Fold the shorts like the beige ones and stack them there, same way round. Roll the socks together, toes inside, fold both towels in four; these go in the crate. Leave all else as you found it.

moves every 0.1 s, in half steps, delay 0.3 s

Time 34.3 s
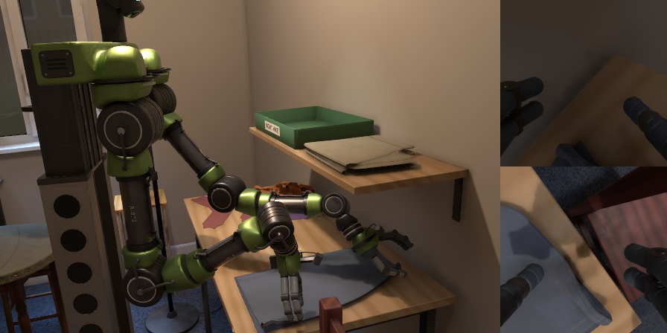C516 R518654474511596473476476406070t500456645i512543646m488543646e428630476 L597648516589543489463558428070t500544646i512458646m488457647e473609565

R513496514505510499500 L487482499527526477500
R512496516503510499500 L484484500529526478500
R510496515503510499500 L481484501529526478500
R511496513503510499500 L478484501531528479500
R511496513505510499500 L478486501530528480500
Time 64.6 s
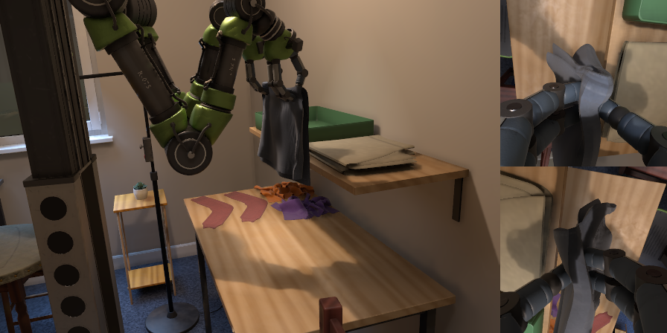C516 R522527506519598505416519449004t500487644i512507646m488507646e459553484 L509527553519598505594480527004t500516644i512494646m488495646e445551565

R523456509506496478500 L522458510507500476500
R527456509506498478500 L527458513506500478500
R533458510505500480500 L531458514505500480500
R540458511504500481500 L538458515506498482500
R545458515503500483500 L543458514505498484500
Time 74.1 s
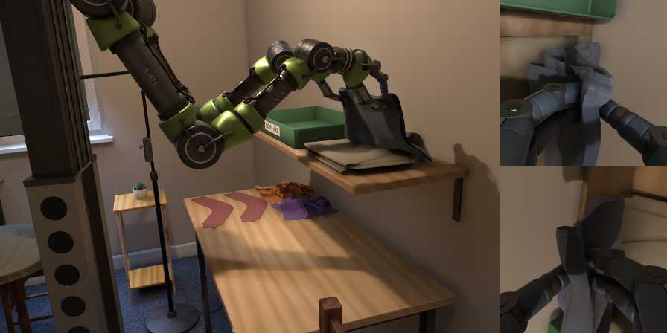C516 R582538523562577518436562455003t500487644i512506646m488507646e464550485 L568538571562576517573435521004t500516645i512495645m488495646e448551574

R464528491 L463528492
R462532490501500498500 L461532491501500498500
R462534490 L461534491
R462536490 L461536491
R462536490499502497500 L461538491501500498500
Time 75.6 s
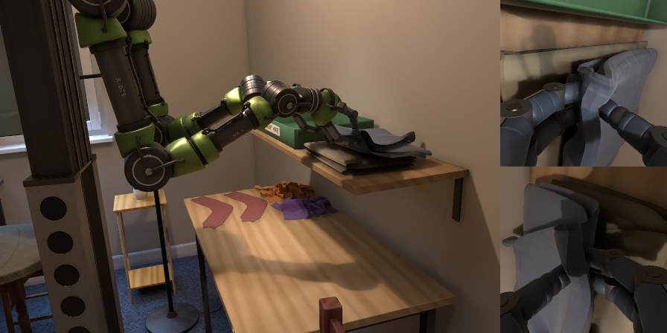C516 R561560517565574518438565456003t500487644i512506646m488507646e437559477 L548560565565574518571433520004t500516645i512495645m488495646e423559579

R486520496 L485520498
hold
L495504501500500500500
hold
hold
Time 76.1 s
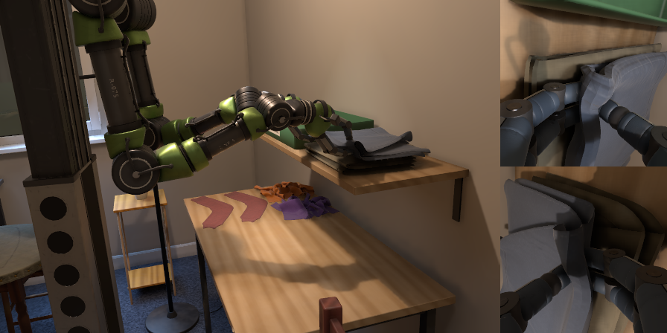C516 R558566516566573518439566456003t500486644i512506646m488507646e430560476 L544566564566573519570432520004t500516645i512495645m488495646e417560580

hold
R492498498502500497500 L493500500501500498500
R489498498503500495500 L488500500501500494500
R486498496502500492500 L485500498502500492500
R486498496502500492500 L483500497502500492500
R489498496
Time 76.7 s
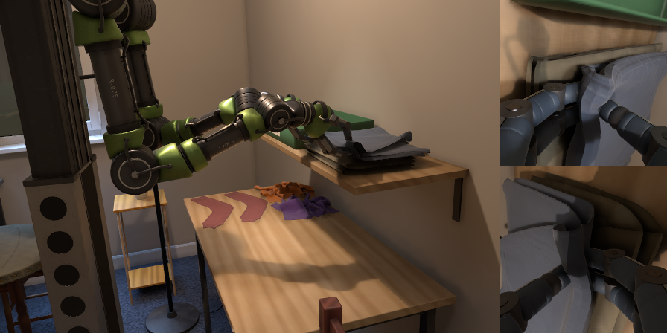C516 R558567516566573518439566456003t500486644i512506646m488507646e430560475 L544566564566573519570431520004t500516645i512495645m488495646e417560581

hold
hold
hold
R500498500t500528484i500478488m500477488 Lt500472484i500521488
R500496500t500519490i500488493m500488493 L499498502t500481490i500511494m500512493
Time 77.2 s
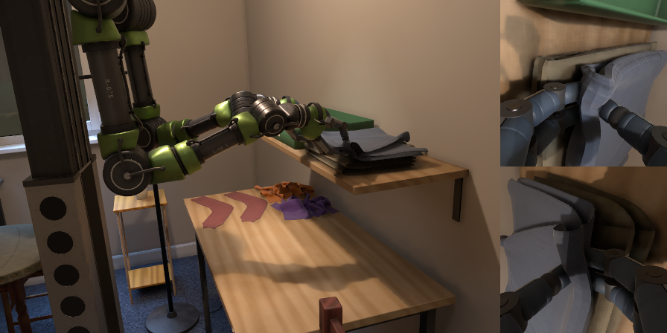C516 R556566516569570519442569457003t500487644i512506646m488507646e426560474 L542566564569570519567428518004t500516645i512495645m488495646e414560582

R500492500t500498498i500508499m500508499 L499494502t500500498i500491500m500491499
R500490500t500484501i500522501m500522501 L501492503t500514501i500476502m500477501
R502490501t500481502i500524501m500524501 L499492502t500517502i500474502m500474501
R499490502t500482502i500520501m500520501 L499490502t500517502i500479501m500478501
R499490502t500492500i500509500m500508500 L497490501t500507501i500491500m500490500
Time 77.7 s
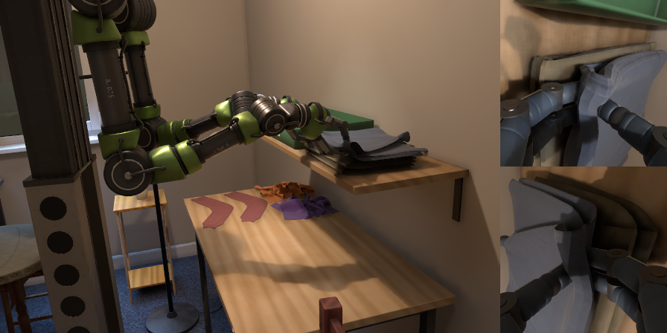C516 R556566516569570519442569457008t500485643i512510645m488511646e427560474 L543566564569570519567428518008t500516643i512491645m488491646e414560581

R497490501t500498500i500502500 L497492501t500501500i500495500
R496490500t500501500m500499500 L496492500
R494490499 L494490499i500499500m500501500
R491492499t500501500i500499500 L492490498i500501500m500501500
R491492499 L490492497
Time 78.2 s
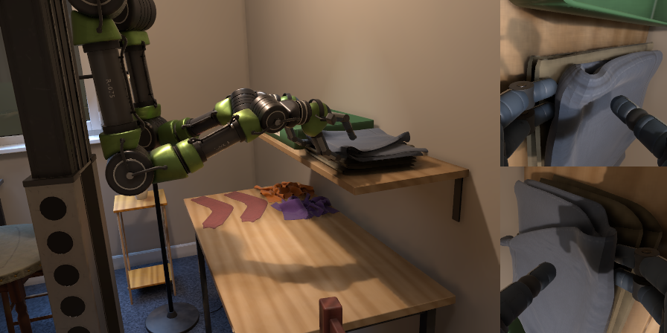C516 R557564516569570519442569457048t500467645i512532647m488532647e427560475 L543564564569570520567428519047t500532646i512469647m488468647e415560581

R491494499 L490494497
R491494499 L492494498
hold
R496496500 L496496500
hold
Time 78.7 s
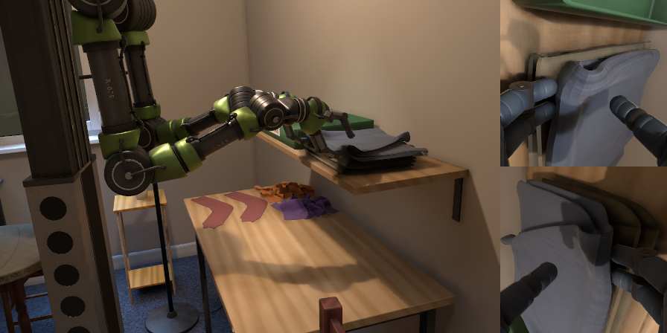C516 R555563516569570519442569457046t500468646i512531647m488531647e427560474 L541562564569570519567428519046t500532646i512469647m488469647e414560581

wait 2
R486494496499500502500 L486496496499500502500
R474490494 L474490494498500503500
R462486490499500506500 L462486490497500505500
R456482488499500506500 L455482490499500506500
R451478488497500510500 L451480488498500511500
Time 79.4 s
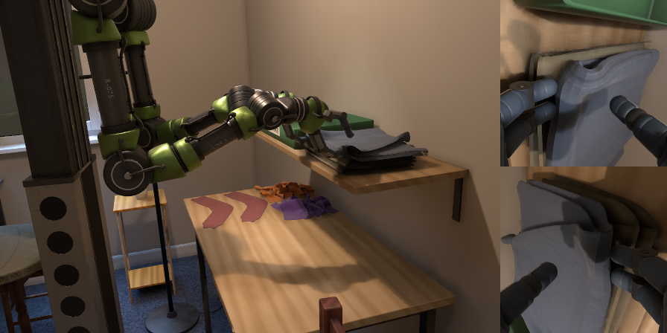C516 R555562515569570519442569457046t500468646i512531647m488531647e426560474 L541562563569570519567428519046t500532646i512469647m488469647e414560581

R450476487495500513500 L450476487497500512500
R450474487494500518500 L450474487495500516500
R450474487495500520500 L450474487493500519500
R451472488496500519500 L452472486495500520500
R454472487496500519500 L456472488495500520500
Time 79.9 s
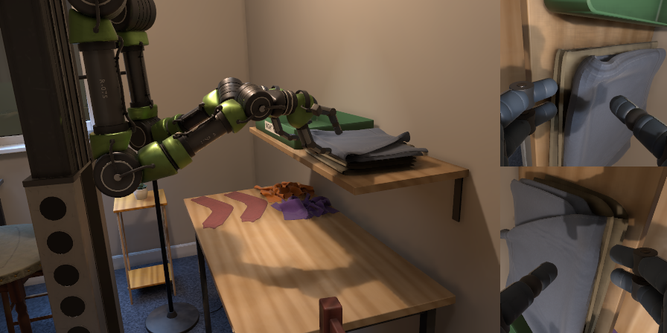C516 R546559513565574518438565456046t500468646i512531647m488531647e421560473 L532558561565574518571433520046t500532646i512469647m488469647e411560583

R459474490495500516500 L460474489495500516500
R466476492495500516500 L466478492496500514500
R478484494 L477484496
L488492497499500506500
R496498500
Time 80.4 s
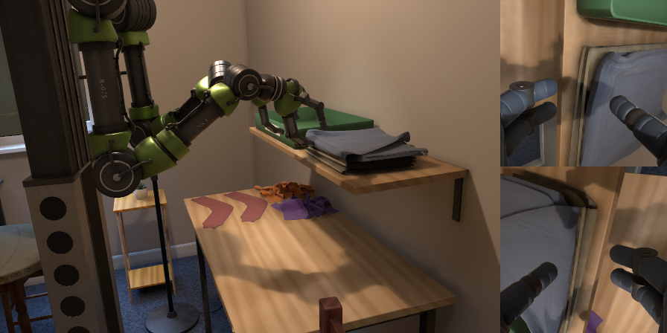C516 R536553510554583515430554454046t500468646i512531647m488531647e421560473 L522553558554583515580444522046t500532646i512469647m488469647e412560582

hold
hold
hold
L497498501
hold
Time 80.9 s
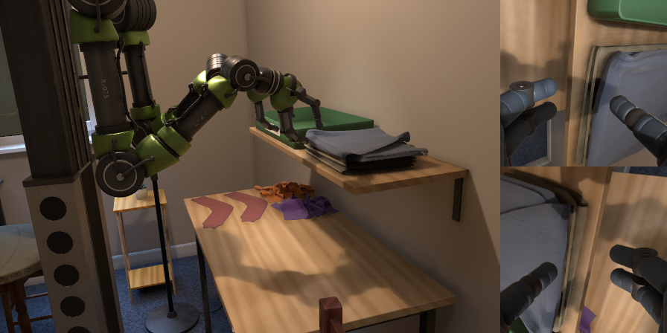C516 R533551509550585514428551453046t500468646i512531647m488531647e423560473 L519551557550585514582448523046t500532646i512469647m488469647e414560581

R497498501
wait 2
R493500500497496501500t500502500i500498500m500498500 L493500505497492498500t500497500i500502500m500502500
R488502500494490503500t500506499i500495499m500495499 L487502511492484498500t500494499i500505499m500505499
R484506500493486505500t500503500i500498500m500498500 L482504515488478497500t500497500i500502500m500502500
R482506499492486507500t500499500 L480506518485474498500t500501500
R482508499490484506500t500498500 L478508522483472497500
R481508501489482507500i500501500 L477508524483470497500i500499500m500499500
R480510502489482507500 L476510525480468498500
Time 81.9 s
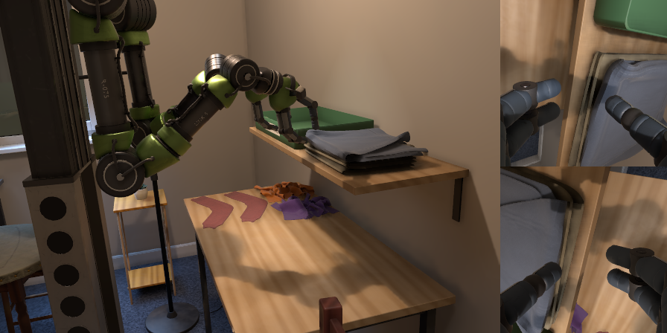C516 R531552509548587514430548447039t500472645i512528646m488528646e423560473 L517552559550585514579448533039t500528645i512472646m488472646e413560581

R479510504488482509500 L476510525480466498500
R478510506488480509500 L477510528479464497500
R477512508487478511500 L477512531479462497500
R478514510487478511500 L478512534479460497500
R480514511485478510500 L480514535479460497500
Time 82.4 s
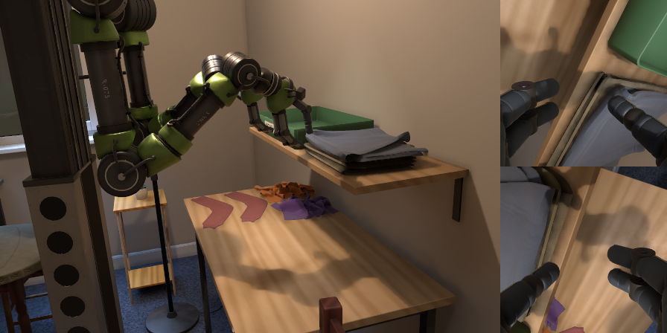C516 R527555509541590512435539435042t500470645i512529646m488529647e424560474 L513554564548586514568453557042t500530645i512471647m488471647e411560583

R481514512487476506500 L483514537477460496500
R480516514488474505500 L485516538477460496500
R478516517491474504500 L485516538478460494500
R479516520491474504500 L485518538479460492500
R479516525491474504500 L487518539480460491500
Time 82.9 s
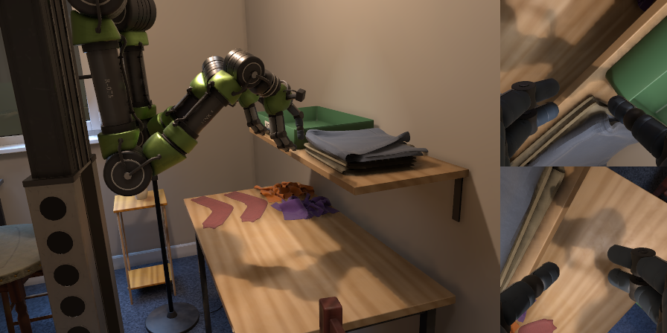C516 R523558512533594509445528421042t500470645i512529646m488529647e427560474 L509557571547587513546464581042t500530645i512471647m488471647e409560584

R479516527491474504500 L486518540480460491500
R478518529491474504500 L487518539480462491500
R481518528491476504500 L487518539481464493500
R482518531494478503500 L489518535481466493500
R482516531494478503500 L487518534483468493500
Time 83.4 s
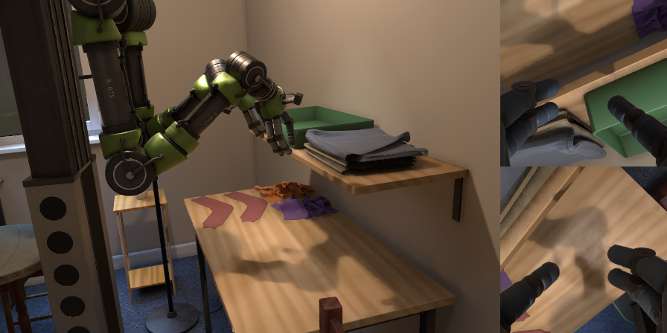C516 R519562516529595509461520410042t500470645i512529646m488529647e427560475 L506561580549586513517476595042t500530645i512471647m488471647e407560584

R483516529494480503500 L488518532485470494500
R484514528494480503500 L487516530485472494500
R487512527495482501500 L489514526487474495500
R488510525495484501500 L491512523487476495500
R492508518 L494508515
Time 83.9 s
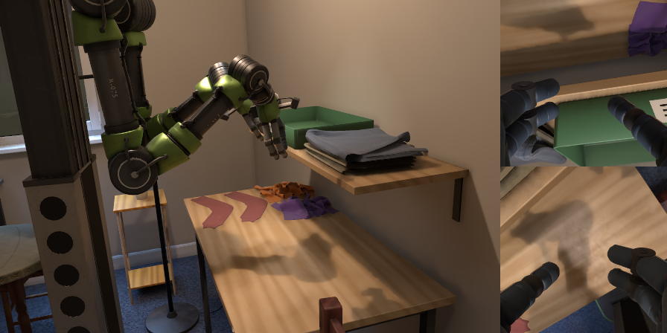C516 R515566523525596507476514404042t500470645i512529646m488529647e429560475 L504565588550586514492489599042t500530645i512471647m488471647e405560585

L495504509
hold
L497498501500498500500
L498498499
hold
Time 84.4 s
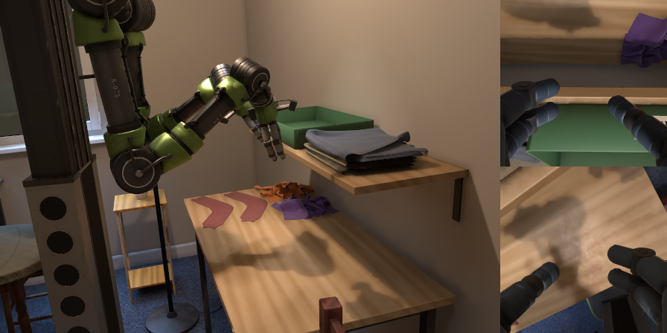C516 R514568527524597506484511402042t500470645i512529646m488529647e430560476 L503568591551585514480496598042t500530645i512471647m488471647e404560585

hold
hold
hold
B499506500
B497516500
B494527500
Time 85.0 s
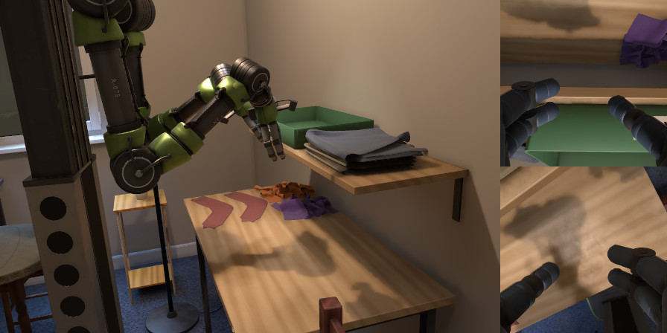C516 R514568527524597507484511402042t500470645i512529646m488529647e430560476 L503568591550585514479496598042t500530645i512471647m488471647e404560585

B492537500
B490546500
B489554500
B488559500
B488562500
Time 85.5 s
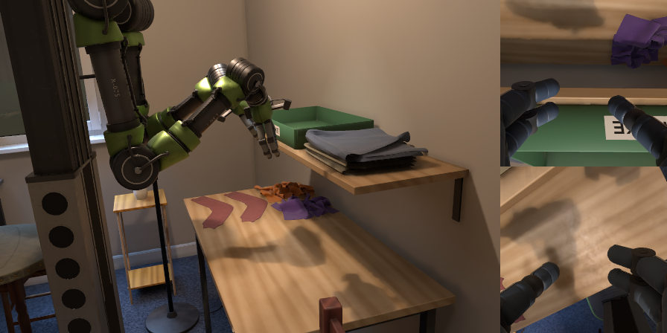C516 R510568538524597507484511402042t500470645i512529646m488529647e426560486 L499568603550585515479496598042t500530645i512471647m488471647e400560594

B487562500
B487561500
R497498498 B488558500
B490553501
B491546501
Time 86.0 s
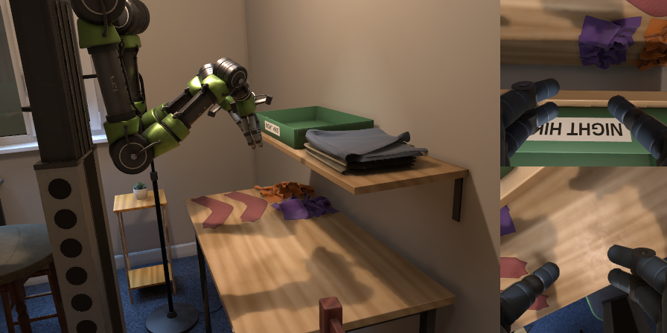C516 R499568570524597507484511402042t500470645i512529646m488529647e416560516 L488568635550585514479496598042t500530645i512471647m488471647e390560625

B492537500
B494527500
B497516500
hold
hold
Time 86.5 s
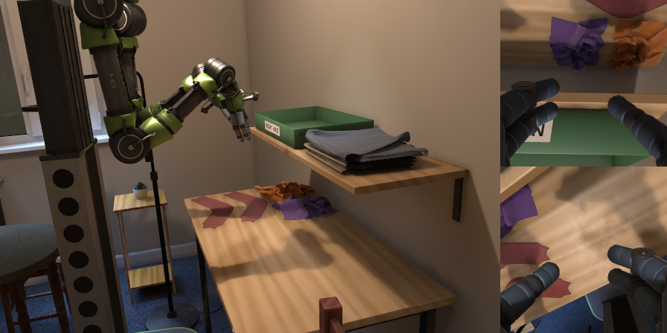C516 R490567595524597506484510402042t500470645i512529646m488529647e407560542 L480568660550585514479496598042t500530645i512471647m488471647e381560651

hold
hold
hold
hold
hold
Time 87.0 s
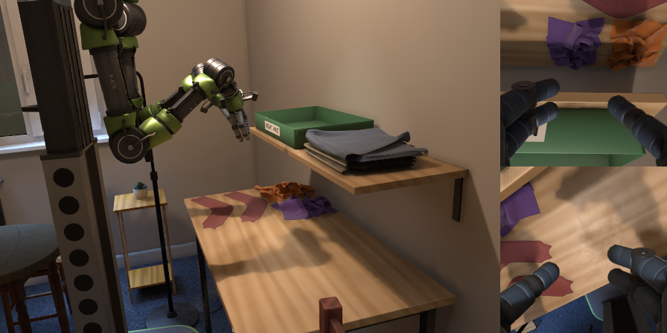C516 R490568596524597507484511402042t500470645i512529646m488529647e406560546 L480568660550585515479496598042t500530645i512471647m488471647e380560654

hold
hold
hold
hold
hold
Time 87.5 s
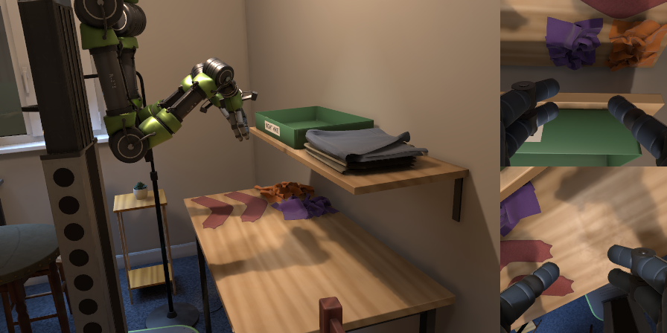C516 R490568597524597507484511402042t500470645i512529646m488529647e406560546 L479568662550585514479496598042t500530645i512471647m488471647e380560655

hold
R497502501 L497502501
R497510501e502512501 L497510501e500512500
R498522499e502524501 L498522499e500524500
R498536499e502538501 L498536499e503538499
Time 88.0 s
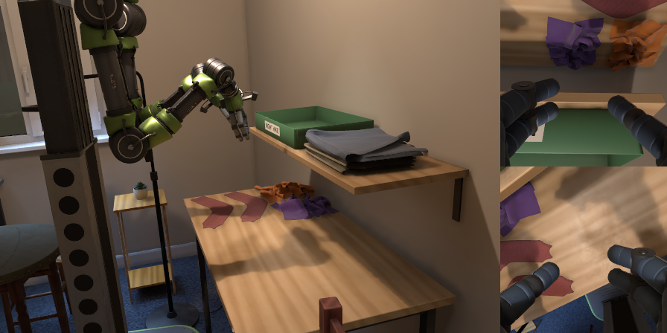C516 R490568597524597507484511402042t500470645i512529646m488529647e406560546 L479568661550585514479496598042t500530645i512471647m488471647e380560654

R498546499e500546500 L498546499e500546500
R498556499e497552498 L498556499e497550501
R498560499e495552497 L498560499e495552501
R497558501e497552498 L498556499e497552501
R497552501e500552500 L498552499e500552500
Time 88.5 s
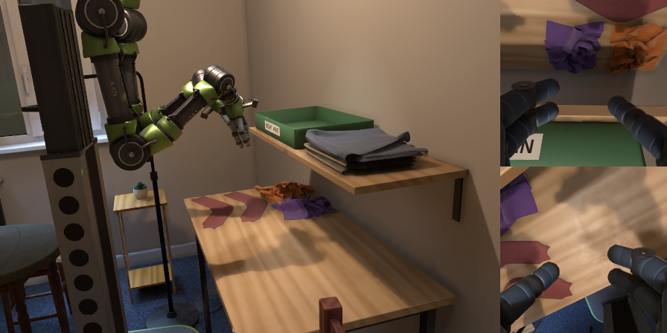C516 R490574597524597507484511402042t500470645i512529646m488529647e406565546 L479575661550585514479496598042t500530645i512471647m488471647e380565654

R497550501e502552501 L498550499e500552500
R498550499e500552500 L497552501e500552500
R498550499e502552501 L497550501e500552500
R498552499e500552500 L497550501e500552500
R498552499e500552500 L498552499e500552500
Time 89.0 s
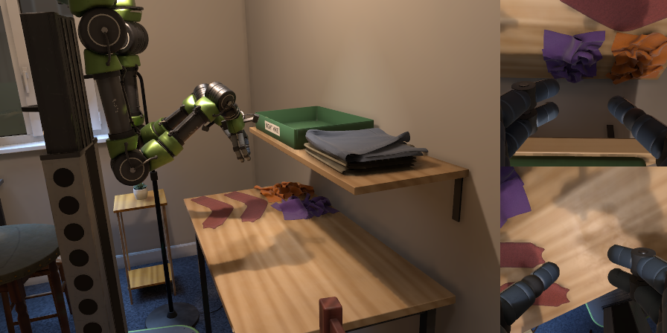C516 R490587597524597507484511402042t500470645i512529646m488529647e405576546 L479587661550585514479496598042t500530645i512471647m488471647e379576655

R498550499e500552500 L498550499e503552499
R498550499e500552500 L498552499e500552500
R498548499e502552501 L498548499e503552499
R497548501e502552501 L498548499e503552499
R497548501e502552501 L498548499e503552499
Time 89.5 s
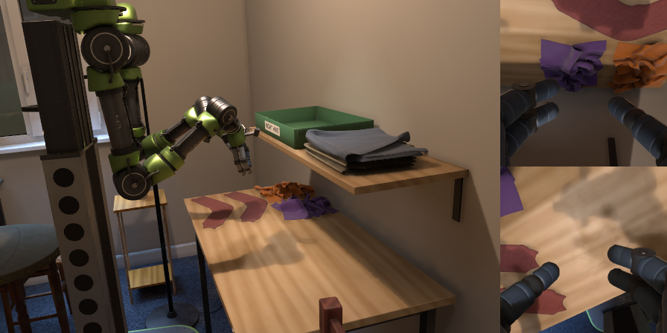C516 R490598597524597507484511402042t500470645i512529646m488529647e405588546 L479598661550585514479496598042t500530645i512471647m488471647e379587655

R497552501e500552500 L498550499e500552500
R498552499e500552500 L497552501e500552500
R498552499e500552500 L497550501e500552500
R498550499e502552501 L497550501e500552500
R498548499e502552501 L498550499e503552499
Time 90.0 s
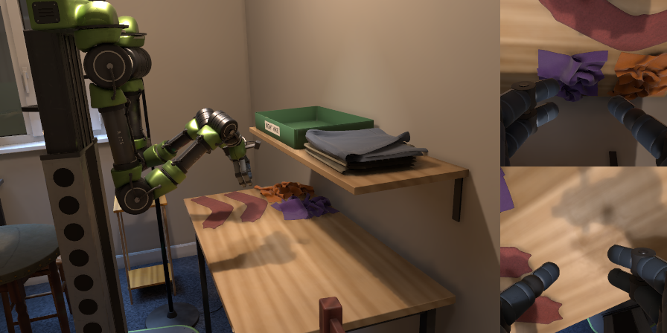C516 R490609597524597507484511402042t500470645i512529646m488529647e405599546 L479609661550585514479496598042t500530645i512471647m488471647e379599655

R498546499e503552502 L498546499e503552499
R498538499e507552504 L498538499e508552498
R497526501e507538504 L498524499e505538499
L498512499
hold
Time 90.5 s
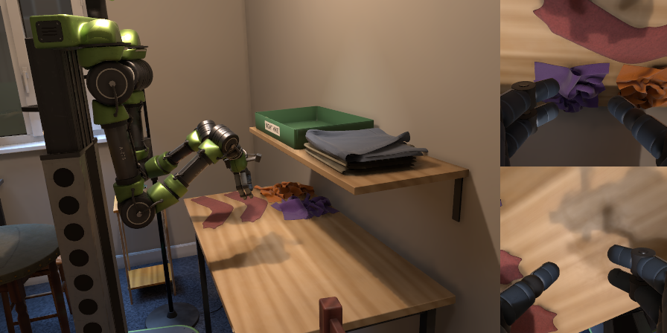C516 R490620597524597507484511402042t500470645i512529646m488529647e405610546 L479620661550585514479496598042t500530645i512471647m488471647e379610655

hold
R497510517499500502500 L492510518496496502500
R496518535 L488518537494492506500
R497526554500500504500 L486526556492488507500
R496528562500500504500 L485528565491486508500
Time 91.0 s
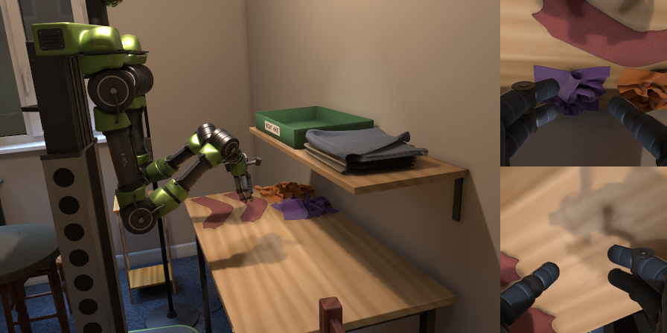C516 R490622597524597507484511402042t500470645i512529646m488529647e406615546 L479622661550585514479496598042t500530645i512471647m488471647e380615654

R496532570499500506500 L484532572489484510500
R496534574499500506500 L483534576489482510500
R496538579499500506500 L483538580488480512500
R495538580499500506500 L483540585488480512500
R497540581499500506500 L485540586487478511500
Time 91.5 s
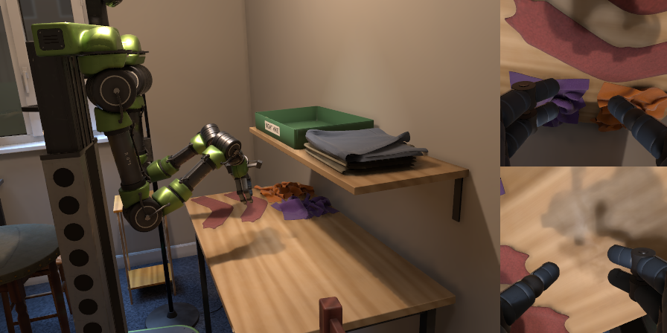C516 R489628609520598505483509402042t500470645i512529646m488529647e409614548 L476628674544589513470501595042t500530645i512471647m488471647e379615654

R498542582498500508500 L485542586486478513500
R498544582499500509500 L486542587487478514500
R498544582499500509500 L489542586490480517500
R499542581500500507500 L491542583492482518500
R500542576499502506500 L495542580493482517500
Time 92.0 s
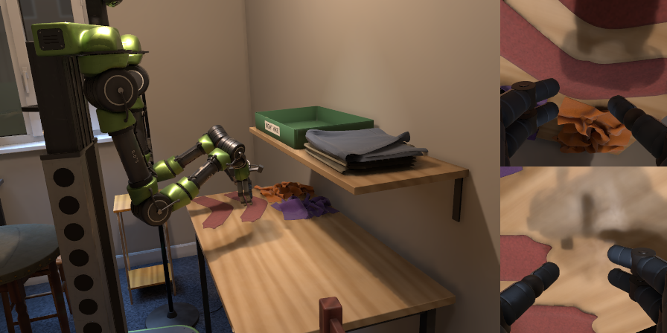C516 R489637627515599503483506402042t500470645i512529646m488529647e414613555 L473637692534594509455508589042t500530645i512471647m488471647e383615652

R501540570499502506500 L497540577493484517500
R500538567499502506500 L499538573493484517500
R500536563 L500534567494484515500
R502534557500500504500 L501532561495486513500
R501530549500500504500 L501528554495488513500
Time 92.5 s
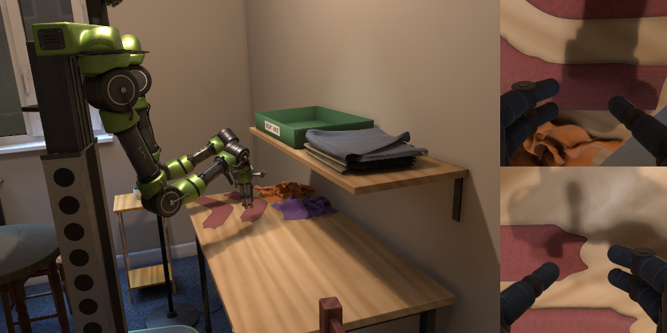C516 R489647644509600502482503402042t500470645i512529646m488529647e421610564 L471647710521598506443507582042t500530645i512471647m488471647e393615656

R501524542500502504500 L502524545496490511500
R501516526 L502516529498492508500
hold
R499500502
hold
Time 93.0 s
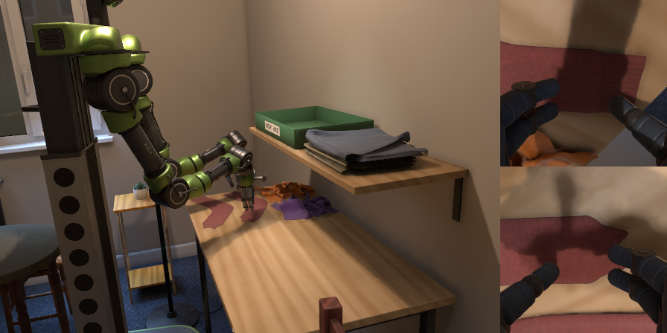C516 R489654655505600501481502402042t500470645i512529646m488529647e426607572 L472654723510599502435505576042t500530645i512471647m488471647e404613664

hold
hold
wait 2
R500498496 L499498497
hold
hold
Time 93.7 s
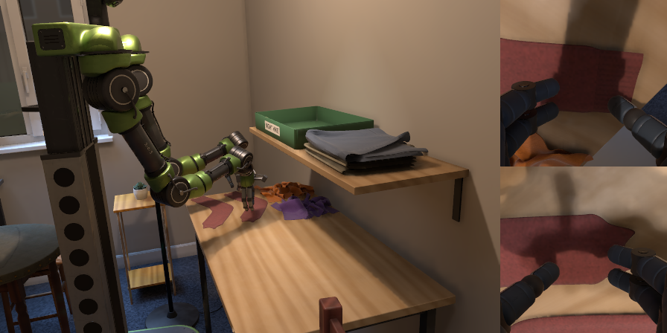C516 R489654656505600501480502402042t500470645i512529646m488529647e426606573 L472655724509600503434504575042t500530645i512471647m488471647e405612665

L499498497
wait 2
R499510497501500503500 L498508499499500502500
R499522495500502504500 L499520502499500506500
R499532495498502508500 L500530504497500510500
R499534495498502508500 L500534504497500512500
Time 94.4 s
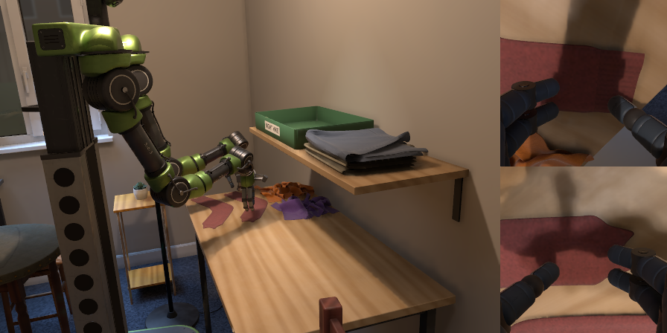C516 R490654656505600501480502402042t500470645i512529646m488529647e426606573 L472655724509600503434504575042t500530645i512471647m488471647e405612665

R500534496499502506500 L499534502498500511500
R500532496 L498530499498500508500
R499526497 L498524499
R497518498 L498518499500500504500
R497510498
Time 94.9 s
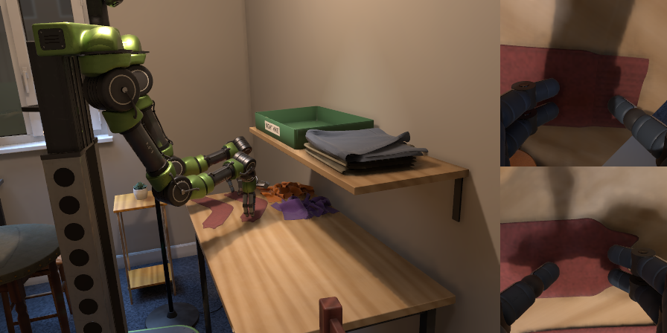C516 R490661655500600500479500402042t500470645i512529646m488529647e428606574 L472662724502600501433501575042t500530645i512471647m488471647e408611666

hold
L498506499
R498504499m500501500
hold
Rt500500501i500501501
Li500500501
